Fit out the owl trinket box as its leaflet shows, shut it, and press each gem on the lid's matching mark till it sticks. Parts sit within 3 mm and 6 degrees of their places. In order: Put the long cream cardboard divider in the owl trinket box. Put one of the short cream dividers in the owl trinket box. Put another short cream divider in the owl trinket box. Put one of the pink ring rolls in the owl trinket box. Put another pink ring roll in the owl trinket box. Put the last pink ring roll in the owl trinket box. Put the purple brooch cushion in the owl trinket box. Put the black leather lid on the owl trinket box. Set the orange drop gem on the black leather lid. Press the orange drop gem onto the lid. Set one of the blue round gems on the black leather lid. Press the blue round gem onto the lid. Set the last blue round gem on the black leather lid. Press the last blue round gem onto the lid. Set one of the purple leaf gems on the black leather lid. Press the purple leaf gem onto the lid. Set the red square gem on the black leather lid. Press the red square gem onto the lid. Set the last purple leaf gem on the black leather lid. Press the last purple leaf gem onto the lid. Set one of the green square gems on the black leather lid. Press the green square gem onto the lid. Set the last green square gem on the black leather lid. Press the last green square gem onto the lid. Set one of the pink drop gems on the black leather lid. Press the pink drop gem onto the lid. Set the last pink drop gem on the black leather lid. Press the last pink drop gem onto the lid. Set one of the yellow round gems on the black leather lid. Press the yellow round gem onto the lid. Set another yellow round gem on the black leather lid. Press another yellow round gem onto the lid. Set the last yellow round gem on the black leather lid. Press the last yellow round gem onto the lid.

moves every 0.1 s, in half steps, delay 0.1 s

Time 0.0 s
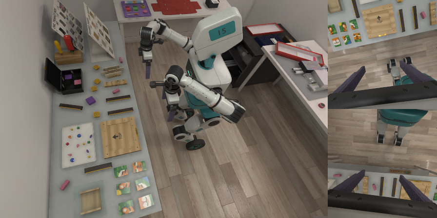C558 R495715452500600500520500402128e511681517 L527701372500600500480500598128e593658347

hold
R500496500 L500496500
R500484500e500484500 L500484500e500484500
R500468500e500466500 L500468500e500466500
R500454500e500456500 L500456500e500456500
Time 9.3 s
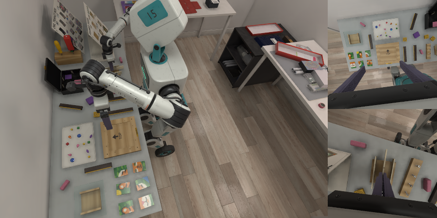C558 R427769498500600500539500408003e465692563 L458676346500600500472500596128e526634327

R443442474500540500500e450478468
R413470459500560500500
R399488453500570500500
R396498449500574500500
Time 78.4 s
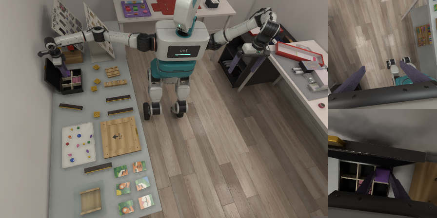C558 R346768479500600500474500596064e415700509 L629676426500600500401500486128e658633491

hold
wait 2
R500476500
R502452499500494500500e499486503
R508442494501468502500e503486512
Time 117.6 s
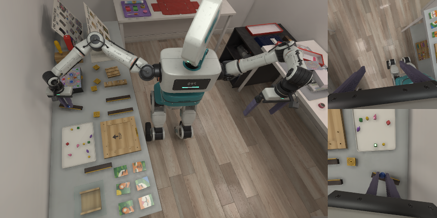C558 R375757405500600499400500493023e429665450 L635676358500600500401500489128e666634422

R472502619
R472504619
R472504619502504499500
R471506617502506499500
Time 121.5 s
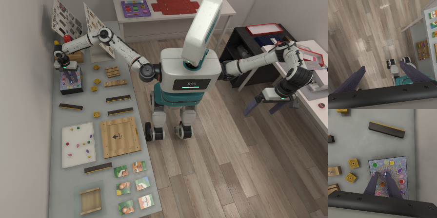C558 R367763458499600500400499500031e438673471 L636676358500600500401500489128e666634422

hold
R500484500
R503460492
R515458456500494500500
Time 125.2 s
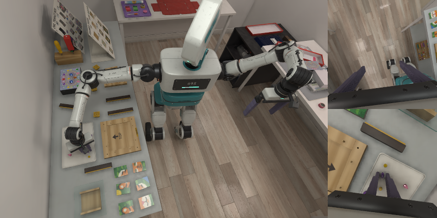C558 R413778336500600500417500444024e422695409 L635676358500600500401500489128e666634422

hold
hold
hold
R500500500500500500487
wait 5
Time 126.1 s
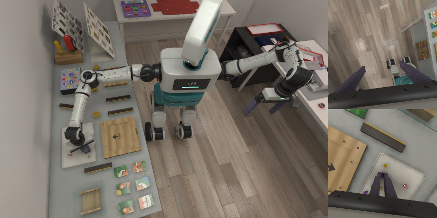C558 R413778336500600500417500444013e422695409 L635676358500600500401500489128e666634422

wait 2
R500476500
R499448503
R492424515500504500500
R480418535500510500500
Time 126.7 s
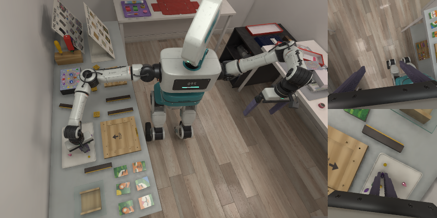C558 R413773336500600499417499444013e421693410 L635676358500600500401500489128e666634422

R463440567500516500500
R449470597502522499500e503420575
R442488610502526499500e511428580
R441494610499526498500e517436575
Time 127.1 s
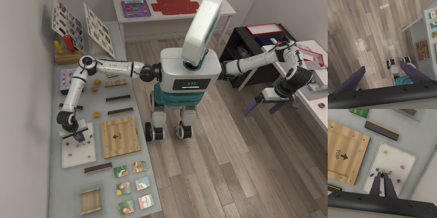C558 R406760350499600500411499454013e421679423 L635676358500600500401500489128e666634422

R441494610499526498500e520448568
R443494611502526499500e521460561
R442496610502526499500e520472555
R441498610502528499500e520478551
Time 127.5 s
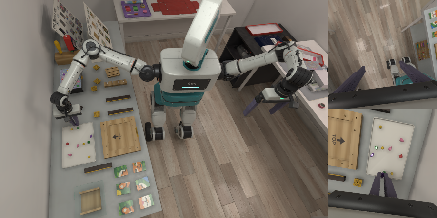C558 R393759375500600499404500473013e425667438 L635676358500600500401500489128e666634422

R441498610500530500500e518486547
R441498610501530502500e515492542
R441498610503530501500e512500536
R441500610502530499500
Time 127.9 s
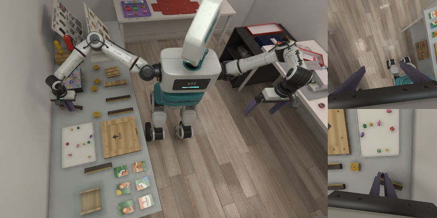C558 R380758399500600499400500495013e429664449 L635676358500600500401500489128e666634422

R441502610500532500500
R443502611501534502500
R443502611503534501500
R442502608502534499500
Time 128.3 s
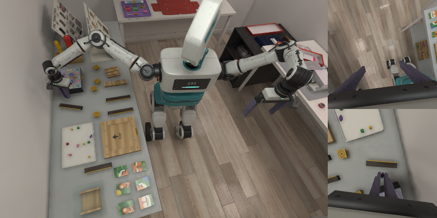C558 R367759424500600499402500520013e431666455 L635676358500600500401500489128e666634422

R444504600501532502500
R453504591501530502500
R464500569503522501500
R474500545503514501500
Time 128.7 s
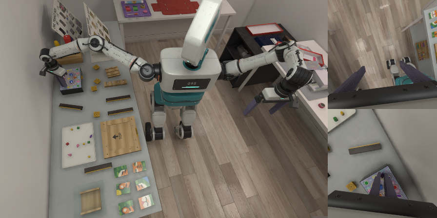C558 R355759446500600499410501543013e428675454 L635676358500600500401500489128e666634422

R484502522
R495500507501502502500
hold
hold
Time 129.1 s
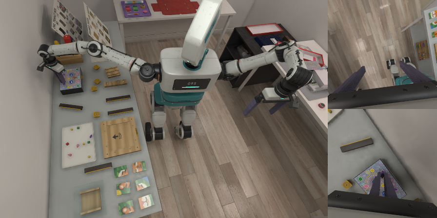C558 R352760452500600499413500549013e426680452 L635676358500600500401500489128e666634422

R499514498
R499528498
R499528498
R500522500
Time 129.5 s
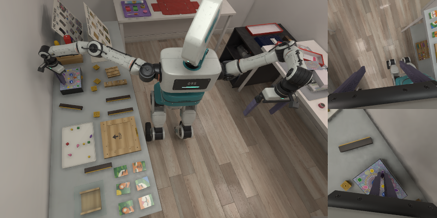C558 R352762452500600500413500549013e426681452 L635676358500600500401500489128e666633422

R500512500
hold
hold
R500500500502500499508
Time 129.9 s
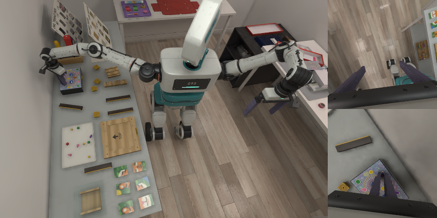C558 R352765452500600500413500549013e425683452 L635676358500600500401500489128e666633422

hold
R500500500500500500500
hold
R500498500
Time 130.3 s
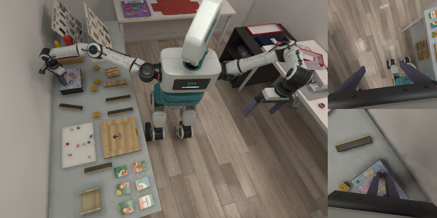C558 R352765452500600500413500549021e425683451 L635676358500600500401500489128e666633422

R500490500
R500480500
R505482497
R510490493
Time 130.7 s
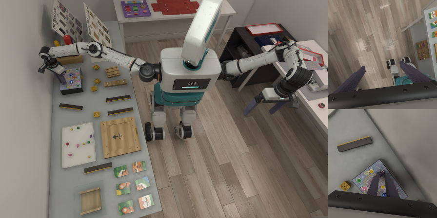C558 R352762452500600500413500549021e425682452 L635676358500600500401500489128e666633422

R513498491
R515502490
R511506494
R502510499
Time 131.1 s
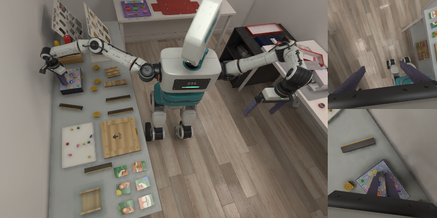C558 R355762450500600501413500549021e427677454 L635676358500600500401500489128e666633422

R500512500
R500512500
R500512500
hold
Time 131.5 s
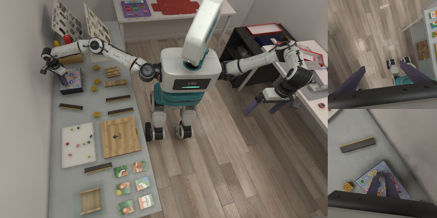C558 R354763450499600500413499549021e427678455 L636676358500600500401500489128e666633422

hold
R501484497
R504458491
R516462453500490500500
R527484409500478500500e511464494
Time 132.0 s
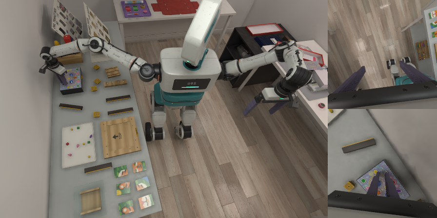C558 R355759449500600500413500549021e428675455 L635676358500600500401500489128e666634422

R533504383500472500500e502476487
R535510378500472500500
R536510379500470500500
R536510379499466498500
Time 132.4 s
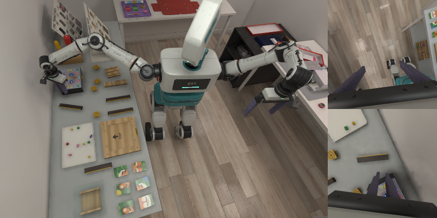C558 R361758426499600501405499532021e429668452 L635676358500600500401500489128e666634422

R535510378497464499500
R532510377497460499500
R530508378499456498500
R529506376499452498500e480534445
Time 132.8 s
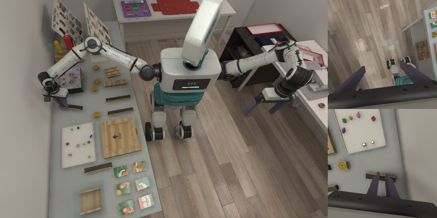C558 R369760399499600500400499504021e426668442 L635676358500600500401500489128e666634422

R528504377500448500500e481542442
R527502375500446500500
R525502376500444500500
R524506379498442501500
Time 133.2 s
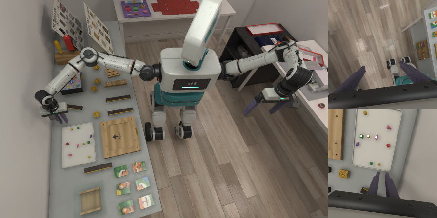C558 R375761372500600501406500466021e422677428 L635676358500600500401500489128e666634422

R521516394497446499500
R516528415500458500500
R508538451500476500500
R501540481
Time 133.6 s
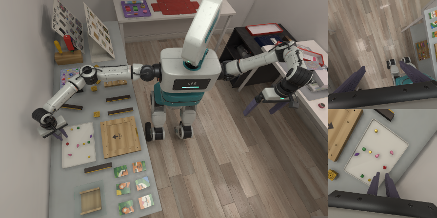C558 R380764349501600501426501432021e421692411 L635676358500600500401500489128e666634422

R497526499
hold
hold
hold
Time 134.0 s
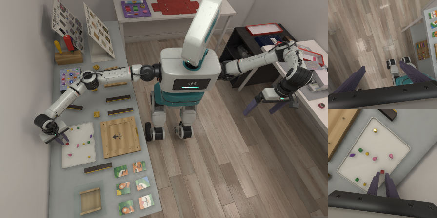C558 R380770347500600501429501430021e422695408 L635676358500600500401500489128e666634422

R506516494498500501506
R511534490
R507540492
R503534496
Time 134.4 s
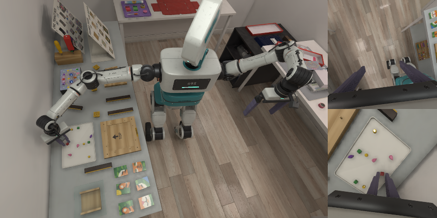C558 R381774346500600500429500430027e422696408 L635676358500600500401500489128e666634422

R502520499
hold
hold
hold
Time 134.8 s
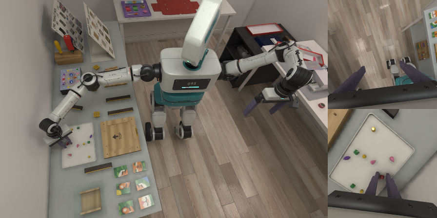C558 R382778345500600500429500430027e422697407 L635676358500600500401500489128e666634422

hold
hold
R498500501500500500486
hold
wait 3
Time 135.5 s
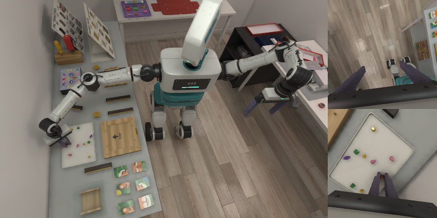C558 R382778345500600500429500430016e422697407 L635676358500600500401500489128e666634422

hold
R502478499
R500454500
R498430510500502500500
R500420525500504500500
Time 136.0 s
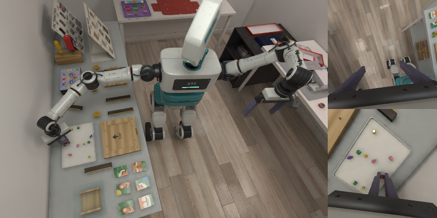C558 R382772345500600500429500430016e422696408 L635676358500600500401500489128e666634422

R498438560500512500500
R496468595502520499500e497424585
R485486612501522497500
R470494611501522497500
